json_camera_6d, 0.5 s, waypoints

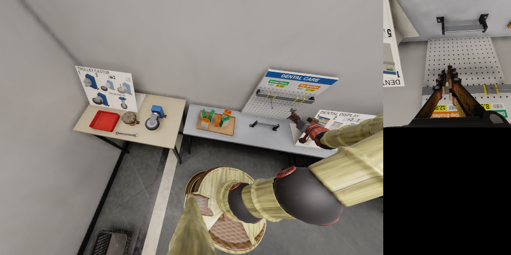R 643 -73 802, 16 -47 87, -98 -18 9, 3. Base. Camera 940, 0 -43 -90
{"arm": {"position": [0.643, -0.073, 0.802], "rotation": [-0.112, 0.867, 0.485, -0.980, -0.176, 0.088], "gripper": 0.003}, "base": [0.000, 0.000, 0.000]}

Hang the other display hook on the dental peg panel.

{"arm": {"position": [0.664, -0.128, 0.754], "rotation": [-0.113, 0.867, 0.484, -0.980, -0.177, 0.088], "gripper": 0.000}, "base": [0.000, 0.000, 0.000]}
